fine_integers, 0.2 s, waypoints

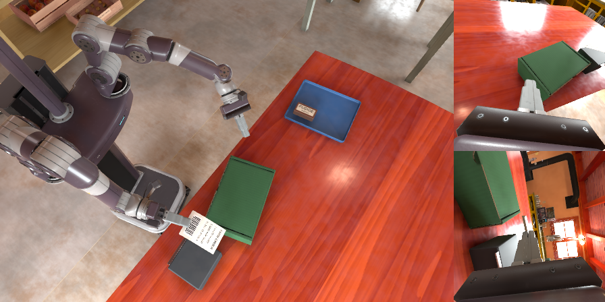R 567 -198 164, 99 10 -14, 14 -1 99, 0. L 630 168 176, 62 -53 -58, -65 -76 0, 0. Base. Camera 790 -323 1122, -19 38 -90, 92 38 -3
56695,-19760,16426,12802,13736,12243,26,62968,16781,17640,23818,-8841,12257,0,0,0,0

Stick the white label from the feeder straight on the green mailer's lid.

58962,-14851,16214,12570,14091,12531,0,62935,16782,17672,23812,-8852,12269,0,-14,17,1
